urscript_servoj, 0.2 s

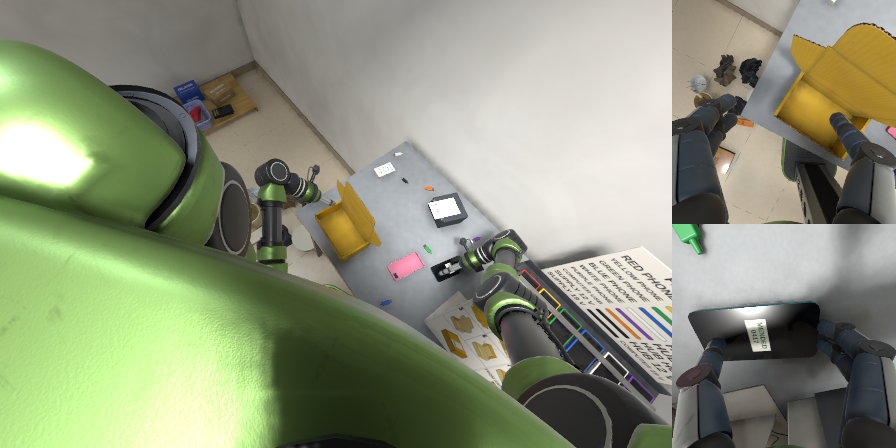R joints 15 30 30 15 -98 19, 498 -302 840, -2 1 -100, 79 -61 -2, 102, tips 0 -76 145, 12 44 147, -12 44 147. L joints 32 -18 122 47 -104 61, 399 288 1053, 42 0 -91, -1 -100 0, 104, tips 0 61 146, 12 -60 147, -12 -60 146. Torso joints 835. Base. Head 30 69. Camera 82 28 1815, 31 18 -93, 50 -86 0
servoj([0.2604, 0.5151, 0.5190, 0.2569, -1.7060, 0.3387]) # right
rq_move(49) # right
set_thumb([0.000, -0.076, 0.145]) # right
set_index([0.012, 0.044, 0.147]) # right
set_middle([-0.012, 0.044, 0.147]) # right
servoj([0.5541, -0.3103, 2.1309, 0.8256, -1.8075, 1.0586]) # left
rq_move(45) # left
set_thumb([0.000, 0.061, 0.146]) # left
set_index([0.012, -0.060, 0.147]) # left
set_middle([-0.012, -0.060, 0.146]) # left
set_torso([0.835])
set_base([0.000, 0.000, 0.0000])
set_head([0.5265, 1.1988])

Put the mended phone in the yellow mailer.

servoj([0.2528, 0.4039, 0.7731, 0.2564, -1.8145, 0.3815]) # right
rq_move(95) # right
set_thumb([0.000, -0.061, 0.149]) # right
set_index([0.012, 0.041, 0.147]) # right
set_middle([-0.012, 0.041, 0.147]) # right
servoj([0.5558, -0.3110, 2.1332, 0.8263, -1.8094, 1.0585]) # left
rq_move(44) # left
set_middle([-0.012, -0.060, 0.147]) # left
set_head([0.5252, 1.1979])
